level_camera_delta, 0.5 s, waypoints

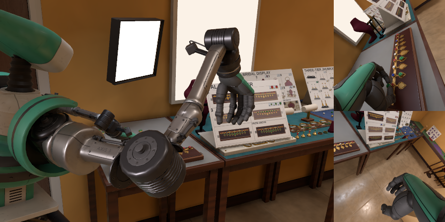R 162 263 747, -13 98 -13, 70 19 69, 36, tips 15 21 124, 21 72 125, 4 72 125, -12 73 122, -27 75 109. L -139 561 1111, 4 100 6, -62 7 -78, 2, tips 18 -33 106, 18 -57 108, 7 -44 68, -10 -42 60, -22 -40 54. Base. Camera 600, 1 31 95, 100 -2 0

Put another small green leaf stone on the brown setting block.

R500499500500500500499t500500500i500501500l500500500 L516502479499507499498t499499499i500504498m500500499r500500500l500500499 B500500500
